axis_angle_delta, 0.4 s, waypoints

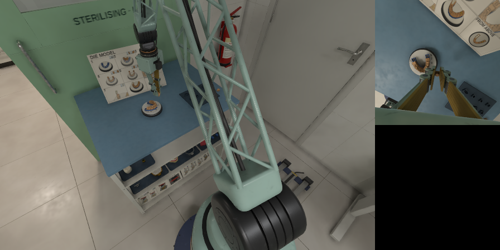R 816 -159 107, -1 -1 -100, 41 -91 1, 14. Base. Camera 43 165 761, 52 -37 -77, -58 -81 0

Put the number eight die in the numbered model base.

position: 2.5 6.5 -0.9; rotation: 0.05 -0.02 1.00 17.5; gripper: 0.8
